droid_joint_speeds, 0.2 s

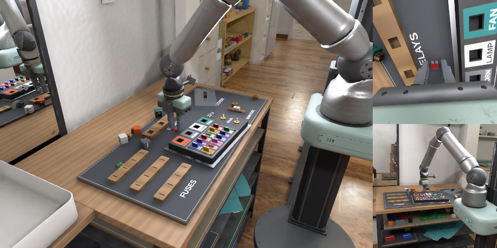R joints 66 46 -5 99 0 37 -60, 205 -503 25, -7 1 -100, 18 98 0, 26. Torso joints 481. Base. Camera 948 -71 521, -77 -41 -49, -47 88 0

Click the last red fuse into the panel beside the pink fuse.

[-0.48, 0.15, -0.37, -0.31, -0.30, 0.57, 0.43, 0.76, 0.000, 0.000, 0.000, 0.00]
